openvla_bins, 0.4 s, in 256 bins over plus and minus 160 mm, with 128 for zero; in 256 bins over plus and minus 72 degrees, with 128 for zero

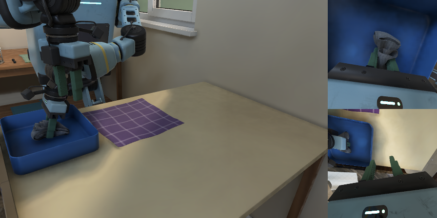R -223 -39 560, -4 90 43, 86 25 -44, 40. L -382 78 782, -28 93 25, -58 -37 72, 23. Base. Camera 1246, 5 -90 -42

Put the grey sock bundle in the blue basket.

128 128 128 128 128 128 94 128 126 127 128 127 128 146 128 128 128
